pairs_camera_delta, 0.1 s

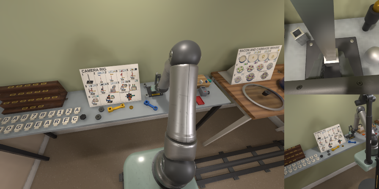R 113 -57 928, -12 -3 99, 99 -13 11, 25. Base. Camera 721, 0 -64 -76

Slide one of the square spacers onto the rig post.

position x=+0 y=+6 z=+8 grip=-25
